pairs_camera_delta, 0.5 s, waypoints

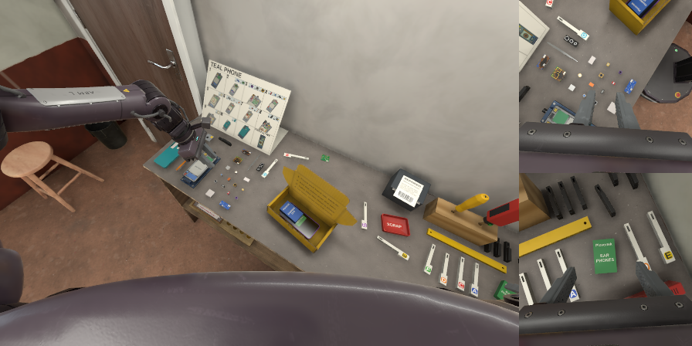R 766 365 591, 35 23 91, 64 65 -41, 87. L -165 -45 720, 42 52 74, -9 84 -54, 29. Base. Head 0 57. Camera 1580, 0 -54 -84

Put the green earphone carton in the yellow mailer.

R: position x=+12 y=+11 z=+38 rotation rx=-0.1 ry=-0.1 rz=+0.0 grip=-28 | L: position x=+0 y=+0 z=+0 | base forward=+0 left=+0 turn_left=+0.0 | head pan=+0.1 tilt=+0.0
